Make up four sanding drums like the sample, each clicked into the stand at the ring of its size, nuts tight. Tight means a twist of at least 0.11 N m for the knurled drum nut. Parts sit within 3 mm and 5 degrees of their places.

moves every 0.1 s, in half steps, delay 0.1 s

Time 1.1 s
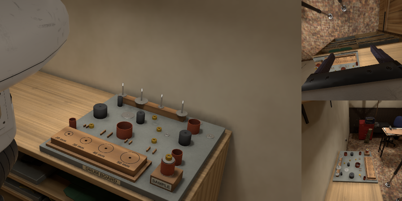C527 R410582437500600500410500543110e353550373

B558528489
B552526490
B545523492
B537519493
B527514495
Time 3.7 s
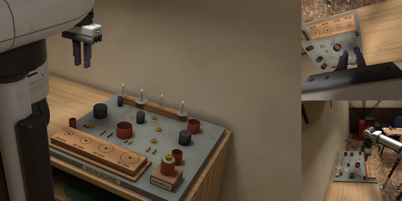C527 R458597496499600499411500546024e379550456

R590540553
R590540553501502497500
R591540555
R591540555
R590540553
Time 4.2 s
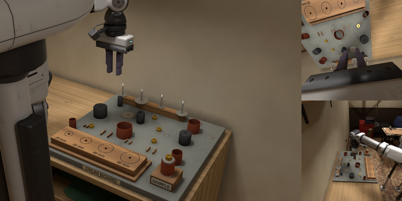C527 R481607510500600499412500547024e399554473

R590540553
R590540553
R591540555
R591540555
R587540552
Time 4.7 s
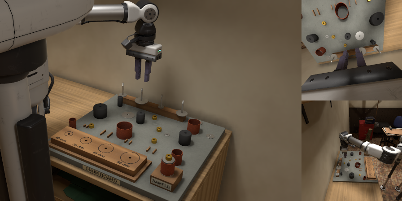C527 R502617522500600499412500547024e419560482

R579544549
R563546541
R543546530
R522536517
R509526507
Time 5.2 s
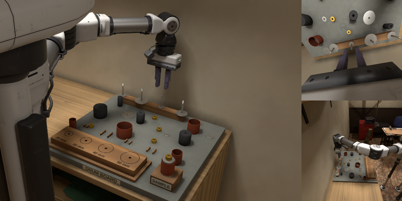C527 R518629532500600500412500547024e441569486

R501514502
hold
hold
hold
R500510500
R500522500
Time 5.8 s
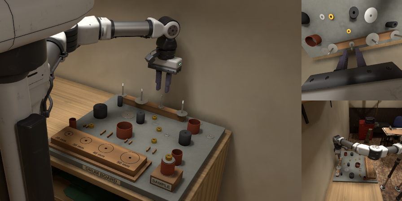C527 R519631532500600500412500547024e441570486

R501538502
R501546502
R500546500
R502538499
R500524500
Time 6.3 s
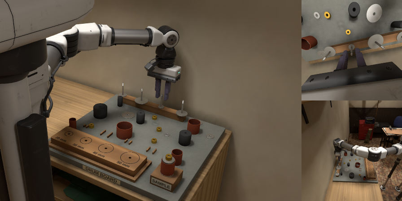C527 R519641532500600500412500547024e441575487

R500514500
hold
R500502500
R500500500500500500476
hold
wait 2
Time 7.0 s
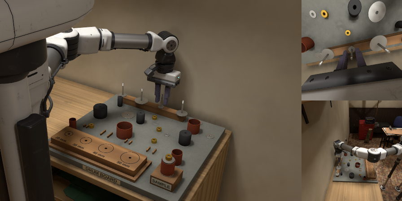C527 R519643532500600500412500547024e441576487

hold
hold
hold
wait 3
R500492500
R500482500
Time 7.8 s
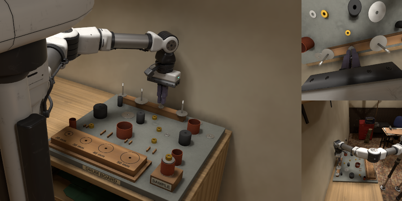C527 R519643532500600500412500547005e441576487

R499464498
R494454496
R479454485
R460466471
R437480455
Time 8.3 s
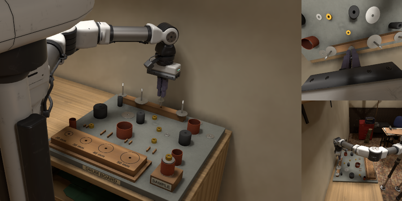C527 R516634530500600500412500547005e435570486

R422490444
R413496437e398476480
R409498434
R408500432
R409500434
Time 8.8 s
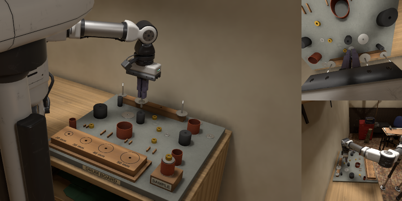C527 R496632515500600501412500547005e410565481

R409498434
R409498434
R409498434499500503500
R409500434
R409500434
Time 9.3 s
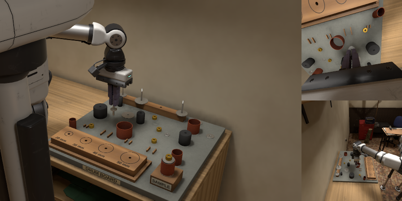C527 R473631498500600501412500547005e386562467

R409498434
R412498435
R416500440
R428506448
R443510459
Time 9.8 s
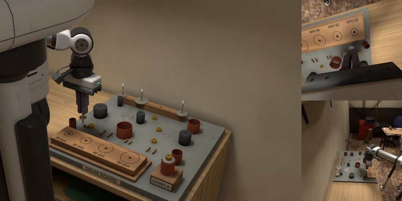C527 R450631481500600501412500547005e366561447

R466516475
R485516489
R497512497
hold
hold
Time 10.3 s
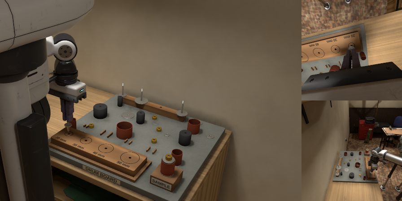C527 R444634477500600500412500547005e363563442

hold
hold
R501504502
R501506502
R500510500
R500512500
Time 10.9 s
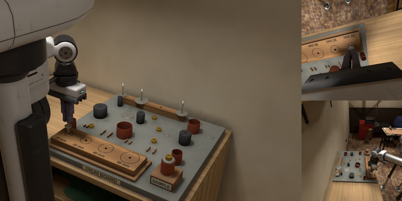C527 R444635477500600500412500547005e363563442

R502512499
R502512499
R500512500
R500512500
R500512500
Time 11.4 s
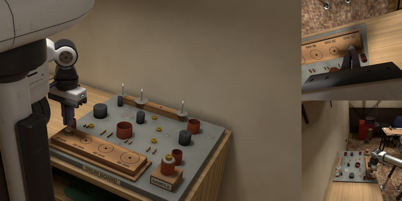C527 R445639477500600500412500547005e363565443

R500512500
R500512500
R500510500
hold
hold
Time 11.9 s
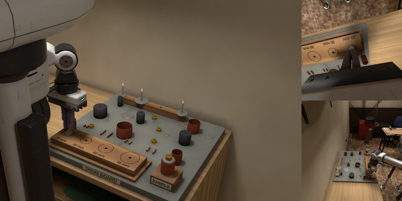C527 R445642477500600500412500547005e363566444

hold
R500506500
R500510500
R500512500
R500514500
R500516500
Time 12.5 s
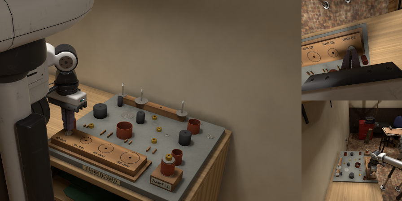C527 R445642477500600500412499547005e363566444

R500512500
R500506500
R500500500500500500519
hold
hold
hold
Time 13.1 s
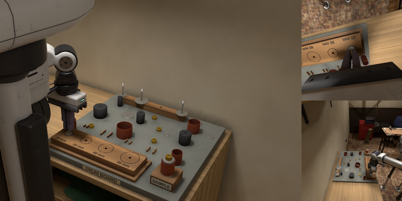C527 R445642477500600500412500547020e363566444

hold
hold
R500482500
R500462500
R500438500
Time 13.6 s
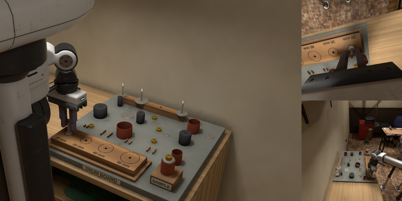C527 R445638477500600500412500547024e363564443

R500424500
R502426506
R508440514500500500506
R519462533
R529482553
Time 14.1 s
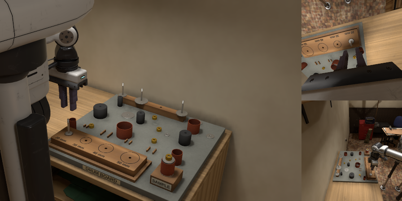C527 R446622480500600501412500547028e365557443

R541504576
R549518590
R554526597
R555526598
R556526600
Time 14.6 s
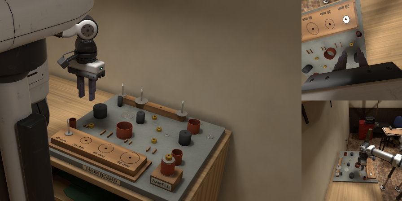C527 R457626500500600500412500547030e375559457

R556528600
R556528600
R553528599
R553526599
R551526596502498499500
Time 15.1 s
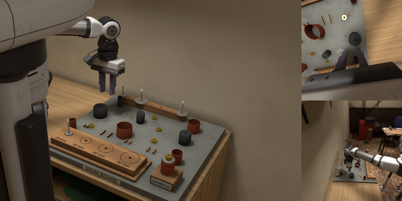C527 R472633528499600500412500547030e399567477

R545528581
R535528563
R521528539
R510524519
R502514506
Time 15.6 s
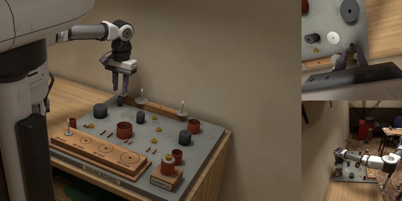C527 R479639541499600500411500546030e412572483

hold
R498500501500500500500
hold
hold
R500514500
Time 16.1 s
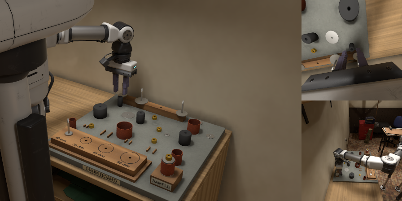C527 R479640542499600500411499546030e412573483

R499530498
R499542498
R498542501
R500534500
R500522500
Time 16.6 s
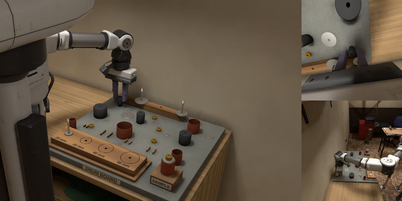C527 R479648542499600500411499546030e412577483

hold
hold
R500500500
R500500500500500500485
hold
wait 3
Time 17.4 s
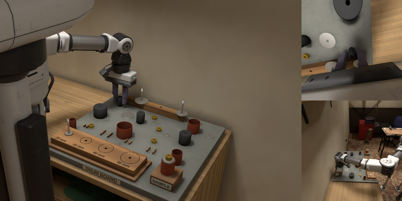C527 R479650542499600500411499546024e412578483

hold
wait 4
R500488500
R500472500
R499450498
R494436492
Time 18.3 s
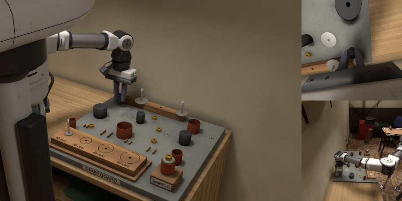C527 R479647542499600500411499546019e412577483

R485438476
R477450456
R465466432
R454476417
R447480405
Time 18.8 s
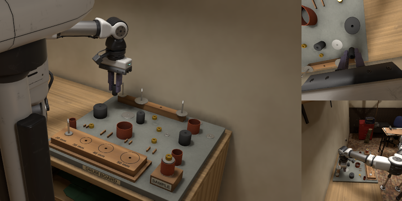C527 R472633529500600501411499546019e399567477

R444482400
R443482396
R443482396e425472436
R442482394e429470430
R443484396
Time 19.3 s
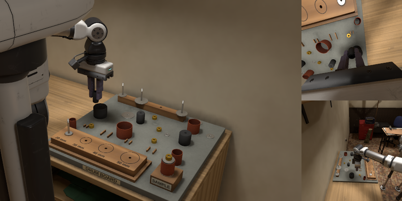C527 R458628502500600501411499546019e379560461

R444484398
R445484402
R452490412
R461498429
R477508456
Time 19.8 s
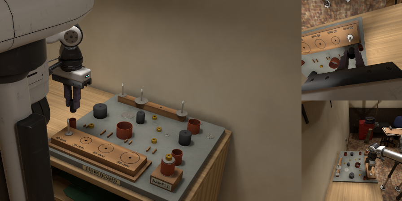C527 R446625479500600501411500546019e364558442

R489514479
R497512493
R500506500
hold
hold
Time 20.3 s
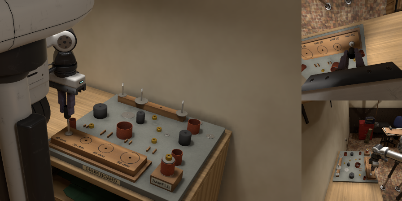C527 R444627476500600500411500546019e363559440

hold
R501502502
R501504502
R501508502
R500510500
R500512500
R500512500
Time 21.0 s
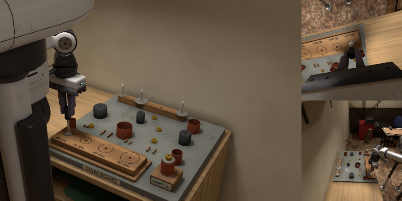C527 R444629477500600500411500546019e363560441

R500512500
R502512499
R502512499
R500512500
R500512500
